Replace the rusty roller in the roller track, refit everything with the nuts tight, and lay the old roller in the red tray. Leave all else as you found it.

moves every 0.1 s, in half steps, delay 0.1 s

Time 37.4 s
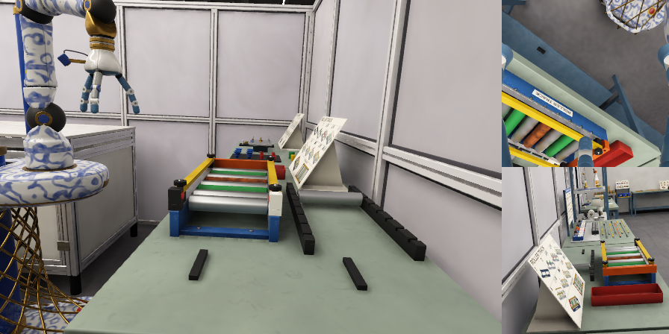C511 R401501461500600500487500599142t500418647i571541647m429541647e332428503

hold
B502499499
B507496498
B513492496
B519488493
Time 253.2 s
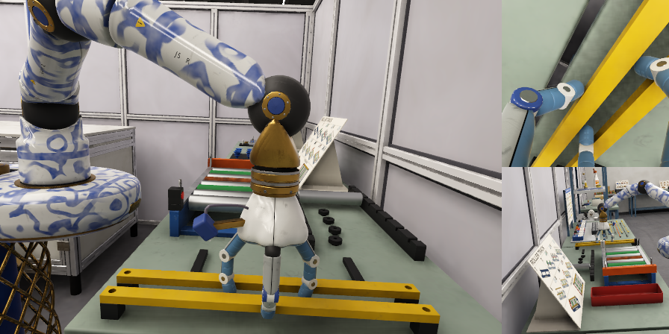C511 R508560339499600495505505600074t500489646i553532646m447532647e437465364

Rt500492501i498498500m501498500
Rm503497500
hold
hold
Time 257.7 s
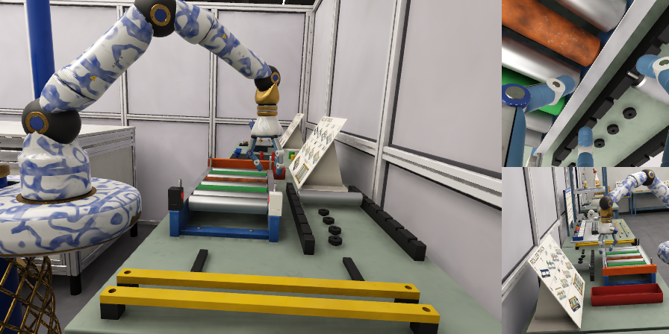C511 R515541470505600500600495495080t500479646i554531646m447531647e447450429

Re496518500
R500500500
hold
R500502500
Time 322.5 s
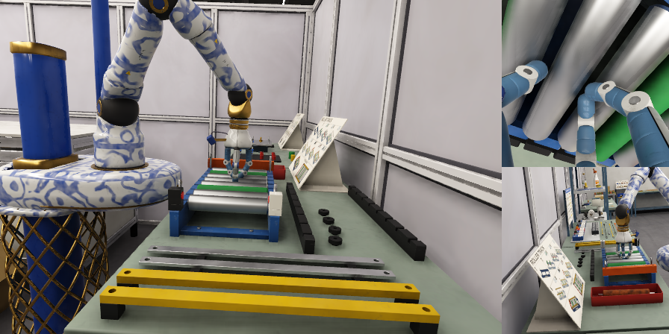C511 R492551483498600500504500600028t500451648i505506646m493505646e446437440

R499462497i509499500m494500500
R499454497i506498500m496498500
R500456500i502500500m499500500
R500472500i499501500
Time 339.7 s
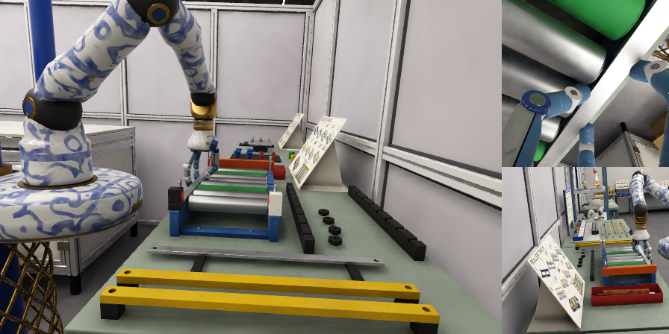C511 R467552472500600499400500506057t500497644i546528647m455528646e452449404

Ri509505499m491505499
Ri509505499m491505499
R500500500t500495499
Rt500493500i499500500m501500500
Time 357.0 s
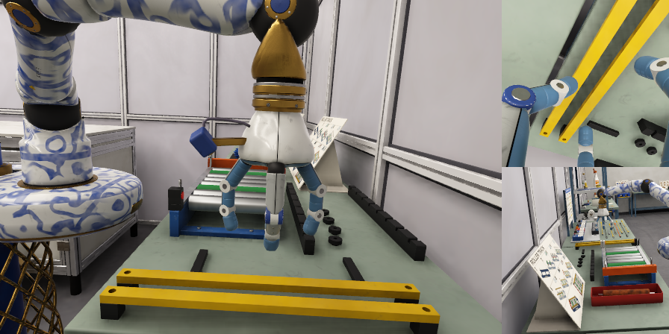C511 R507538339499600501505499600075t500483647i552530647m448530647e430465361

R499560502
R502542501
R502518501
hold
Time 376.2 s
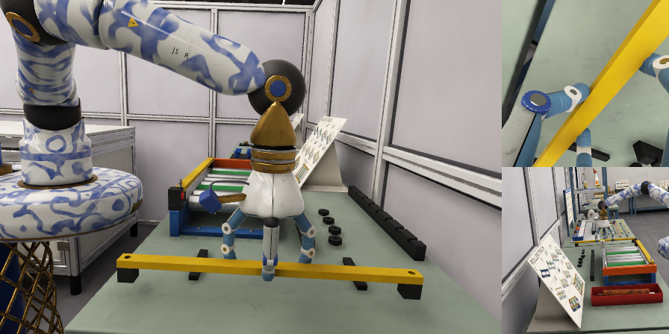C511 R508553350500600500504500600070t500496646i555530646m445529646e431466360

R500412500
R500414504
R501414513500504500500
R500420526500508500500
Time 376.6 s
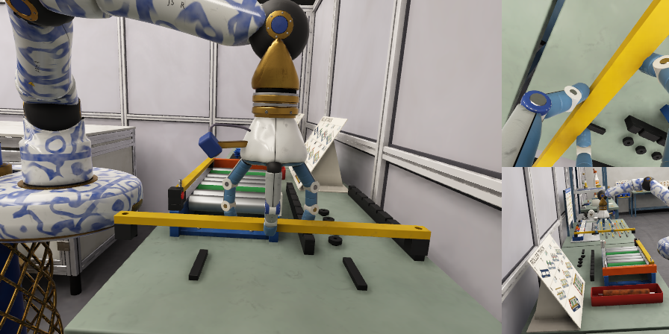C511 R508535350500600500504500600070t500496646i555530646m445529646e428459363

R503440551502518501500e499470523
R505464573502528501500e503472525
R506484587500532500500
R504494592502534501500
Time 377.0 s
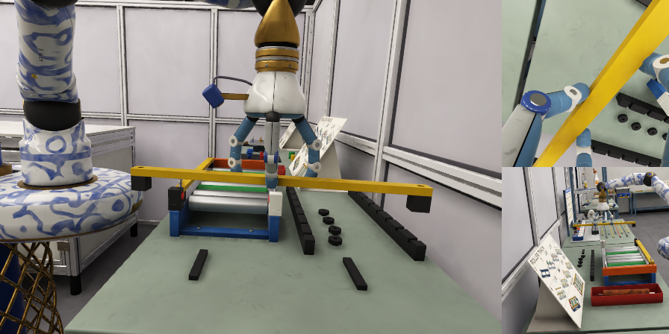C511 R509522361500600500517500599071t500496646i556530646m445529646e428452369

R504498592502534501500
R505500588502534501500
R506500591502534501500e515482532
R506500591502534501500e517486533
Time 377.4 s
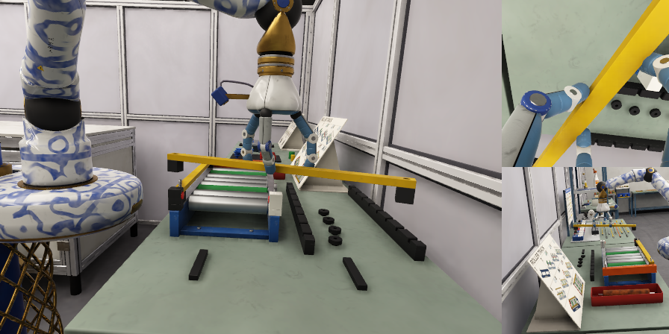C511 R510522381500600500543500590071t500496646i556530646m445529646e430445377

R505500590502534501500e517484537
R504498592502534501500e517484539
R505498590503534499500e518488540
R505500588502534501500e520490541
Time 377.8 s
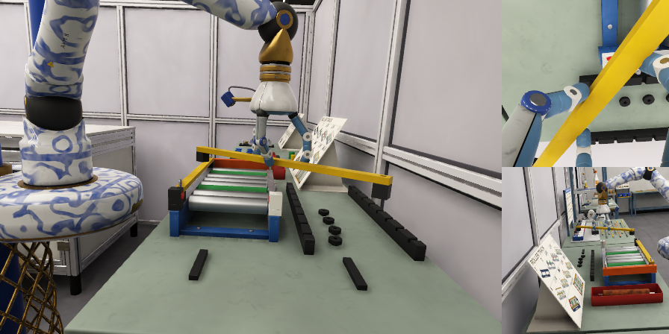C511 R511522401500600500565501576071t500496646i556530646m444529646e434442385

R504500592502534501500e522492541
R506500591501534498500
R505498588501534498500
R505498590502534501500
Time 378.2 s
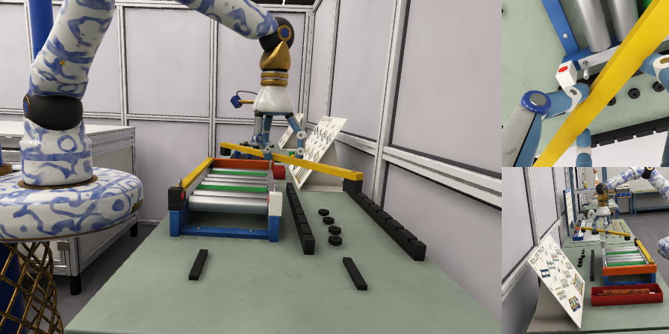C511 R513523421500600499583500556071t500496646i556530646m444529646e438440395

R505500590502534501500
R505500590502534501500
R504498592501534498500e525508545
R505500590501534498500
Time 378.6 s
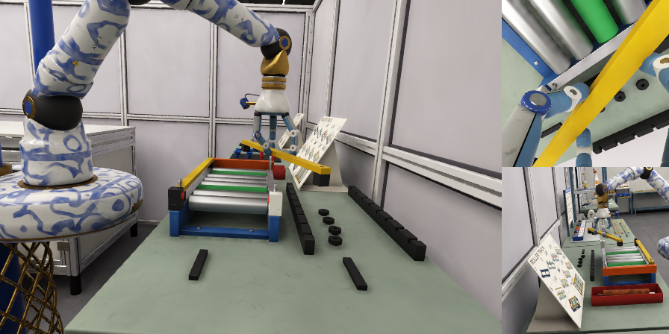C511 R514523441499600500595501532071t500496646i556530646m444529646e444440406

R506500587503534499500
R504500586502532501500
R504502575500528500500
R503506557501522498500
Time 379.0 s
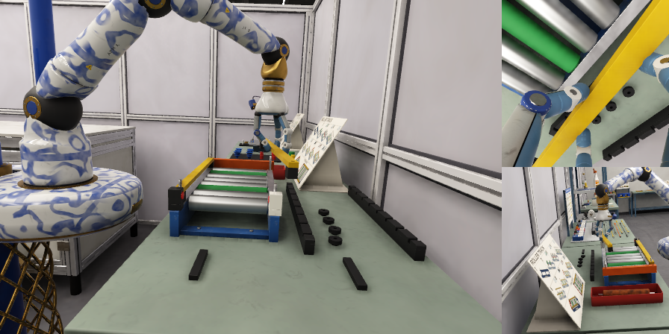C511 R515524461499600500600501507071t500496646i556530646m444529646e450443417

R502514533501512498500
R500520515501504498500
R500514504
hold
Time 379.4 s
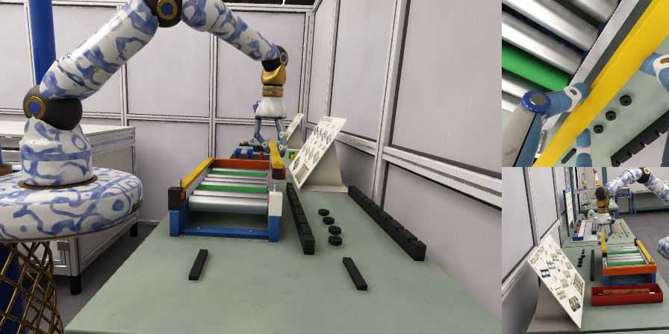C511 R516527470500600500600500496071t500496646i556530646m444529646e452445423

R498496499500500500500
hold
R500498500
hold
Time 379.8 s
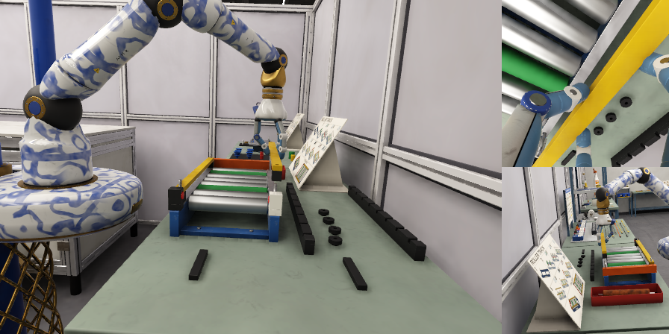C511 R516528470500600500600500496071t500496646i556530646m444529646e452445423

R500502500
R499506502
R497506501498500499500
R497506501
hold
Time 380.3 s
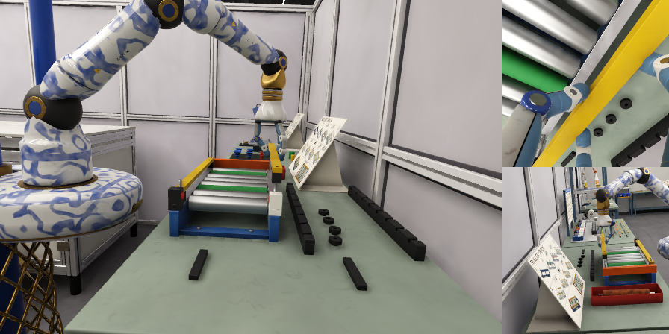C511 R516529470500600499600500496071t500496646i556530646m444529646e453446424

R500500500
hold
hold
R498500499500502500500
R498504499
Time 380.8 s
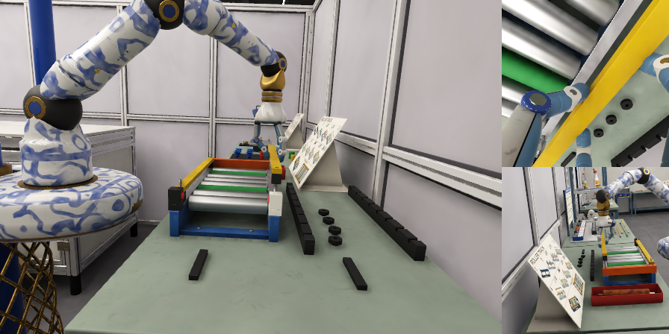C511 R516530470500600499600500496071t500496646i556530646m444529646e453446424

R500506500
R501506498498500499500
R501506498
R498504499
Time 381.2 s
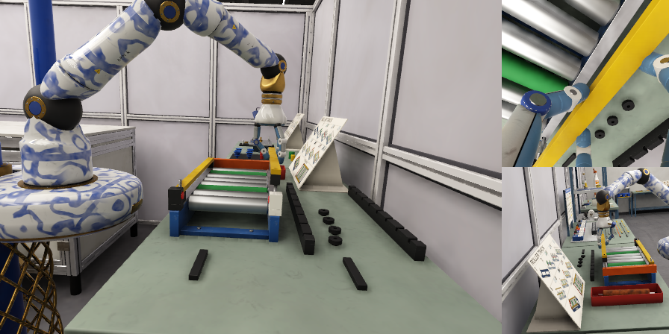C511 R516532470500600498600500495071t500496646i556530646m444529646e453446424

R498502499
hold
hold
R500518500
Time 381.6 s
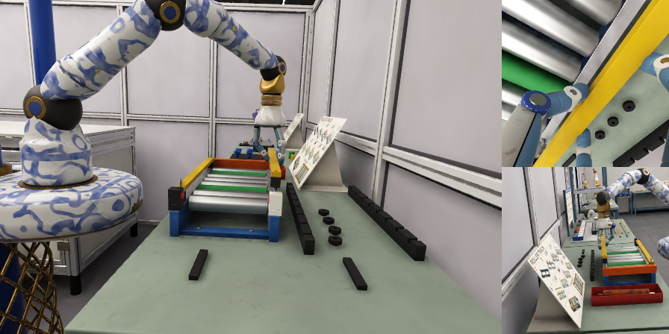C511 R516533470500600498600500495071t500496646i556530646m444529646e453446424

R500536500
R499542502e515518495
R498538499
R500528500
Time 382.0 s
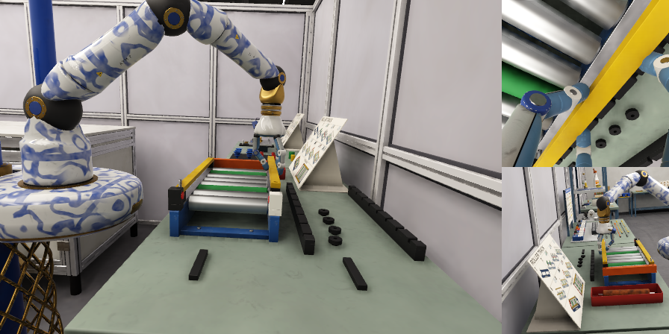C511 R515541470500600498600500495071t500496646i556530646m444530646e456449424

R500518500
hold
hold
hold
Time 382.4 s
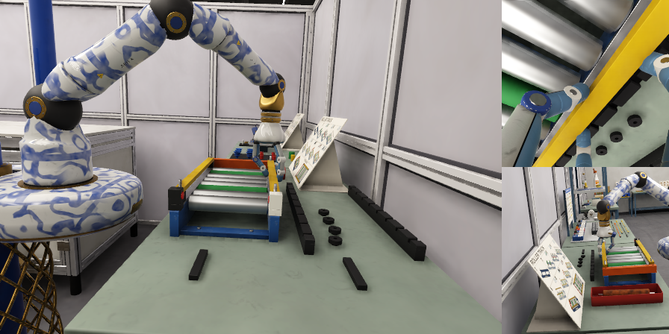C511 R516544470500600498600500495071t500496646i556530646m444530646e457451424

Rt500495499i496501500m504502500
Rt500494500i493502501m506503501
Rt500494499i491502501m508504501
R500502500t500494499i496501501m503501501
R500502500t500492500i501499500m499499500
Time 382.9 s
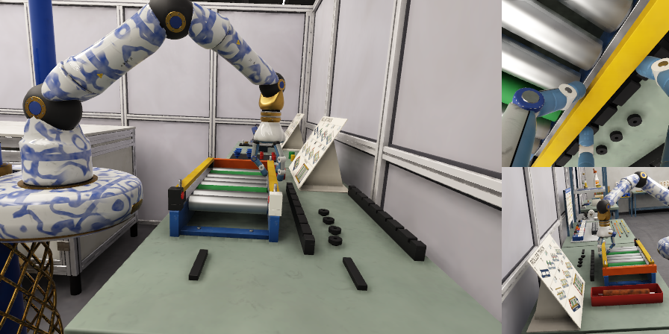C511 R516544470500600498600500495070t500491645i551532647m449532647e457451424

Rt500490502i504499500m497498500
Rm497499499
hold
hold
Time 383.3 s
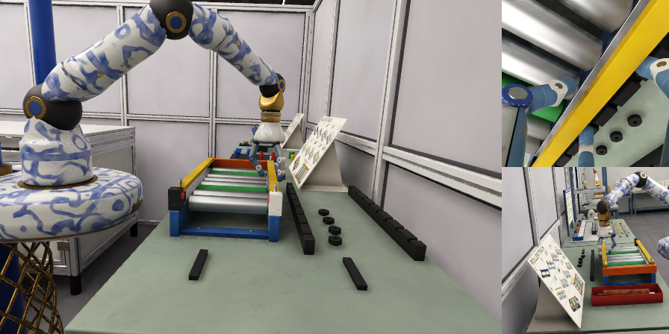C511 R516544470500600498600500495077t500481646i552531647m448531647e457451424

R498474499t500490500i499499499m502498500
R499444497i494496499m507495500
R503424482i491494499m511493500
R509420461i490493500m511494500
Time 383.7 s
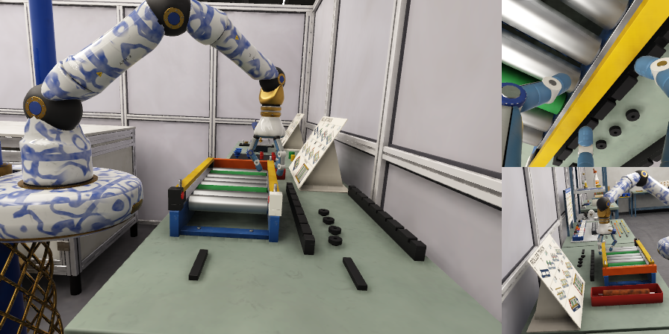C511 R515538470500600498600500495081t500473646i551530647m449530646e455448424

R515442431i489493500m511494500
R520472407i489494500m510494500
R524492393i489494500m510494500e492500445
R523500391i490494500m510494500
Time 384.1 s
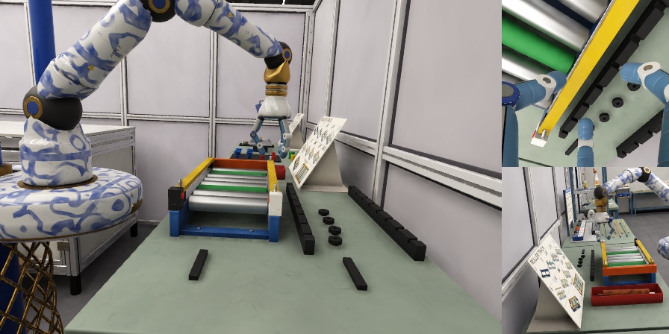C511 R518526456500600498600500495063t500470646i539522646m462522646e450443417

R523504391500500500500i493496500m506496500
R524504393t500505499i495497499m505497499
R524504393500500500500t500499500i499500500m501499500
R523504391t500501500i499499500m502499500
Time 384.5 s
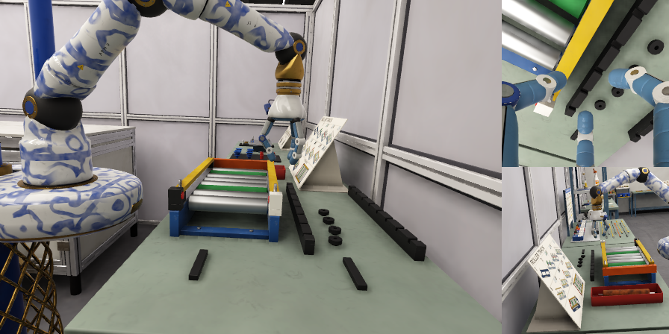C511 R523526432500600499600500495049t500471646i529517646m471517646e449445406

R522504392t500506498i490494497m510494497
R522504392500500500500t500499500i499499500m501499500e505528457
R522504392t500501500i497498500m503498500e507532455
R523504391t500495502i502502502m497502502
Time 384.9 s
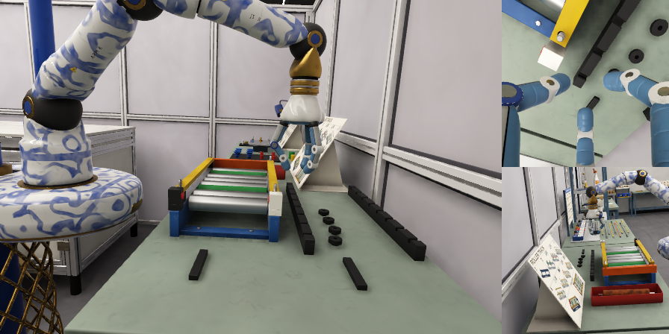C511 R528527408500600500600500495037t500475645i524514645m477513645e449449397

R521504394t500497501i501501501
R521504394
R522504397
R521506401
